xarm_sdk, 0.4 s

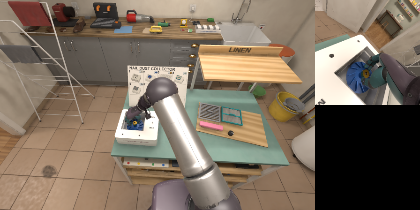R 524 331 59, 1 1 -100, -23 97 1, 31, tips 15 24 125, 24 69 125, 7 70 126, -9 40 66, -21 39 59. Base. Camera 20 159 846, 64 3 -76, 4 -100 0
arm.set_servo_cartesian([524.3, 331.3, 58.6, 179.7, 0.4, -166.9])
arm.set_gripper_position(273)
arm.move_thumb(15.1, 23.7, 124.7)
arm.move_index(24.2, 69.3, 125.4)
arm.move_middle(6.7, 69.6, 125.5)
arm.move_ring(-9.5, 40.2, 65.6)
arm.move_little(-21.4, 39.1, 59.1)
base.move(0.0, 0.0, 0.0)

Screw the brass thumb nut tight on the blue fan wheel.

arm.set_servo_cartesian([525.4, 327.4, 58.1, 179.9, 0.3, -115.4])
arm.set_gripper_position(265)
arm.move_thumb(15.1, 24.9, 123.9)
arm.move_ring(-9.5, 40.4, 65.2)
arm.move_little(-21.6, 39.1, 58.5)
base.move(-0.1, 0.0, 0.0)
